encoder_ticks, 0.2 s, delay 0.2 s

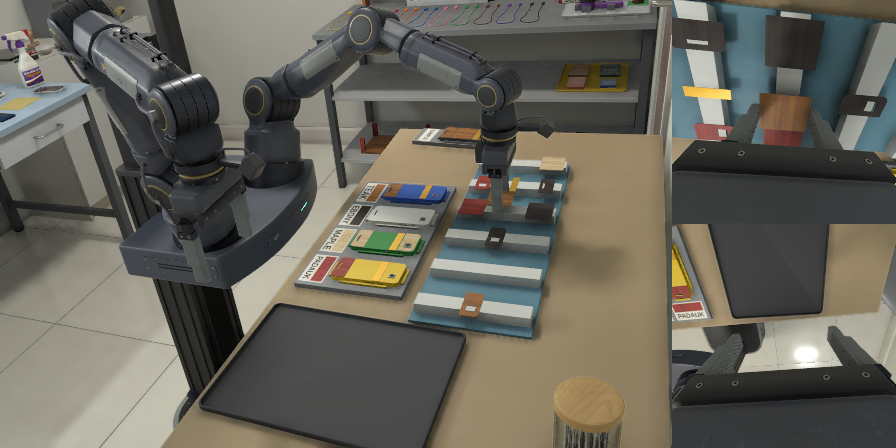R joints 8 2 -23 90 -17 78 -29, 340 -466 227, 0 0 -100, 1 -100 0, 110. L joints -15 64 1 48 -21 74 23, 634 60 55, 0 0 -100, 1 -100 0, 61. Torso joints 483. Base. Camera 866 -1118 712, -40 77 -50, 91 38 -14
2136,2065,1787,3074,1857,2937,1716,110,1872,2780,2056,2592,1810,2895,2311,61,483,0,0,2048

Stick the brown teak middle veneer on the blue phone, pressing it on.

2136,2066,1787,3074,1857,2937,1716,110,1857,2594,2043,2928,1801,2756,2372,56,483,0,0,2048
